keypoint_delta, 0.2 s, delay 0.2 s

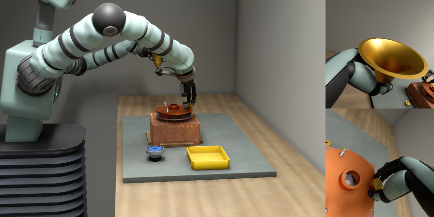R 84 381 1550, 0 100 0, 42 0 91, 25, tips 13 23 104, 20 59 105, 5 61 105. L -24 285 1971, 9 31 -95, -100 0 -9, 28, tips 13 -18 104, 20 -58 105, 6 -59 105. Base. Camera 1363, 0 25 97, 100 1 0

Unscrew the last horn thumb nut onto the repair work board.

R501500499519499517481499482t501519494i499489497m500489496 L501499499515501501485502499t502487497i499507499m500506498 B500500500
